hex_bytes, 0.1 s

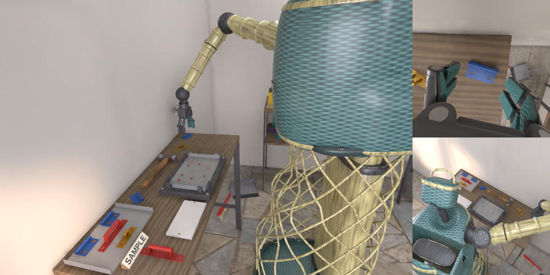R -174 607 1486, 0 100 0, 53 0 85, 88. Base. Camera 664, -3 41 91, 100 8 0

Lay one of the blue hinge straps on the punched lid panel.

7FD805816800800800363800800800
